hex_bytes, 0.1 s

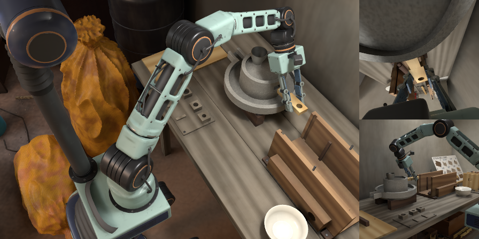R 359 920 731, 27 83 -49, 87 1 49, 35. Base. Camera 1070, -2 81 59, 100 2 0

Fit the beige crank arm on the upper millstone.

8318027F780F813818D01800800800
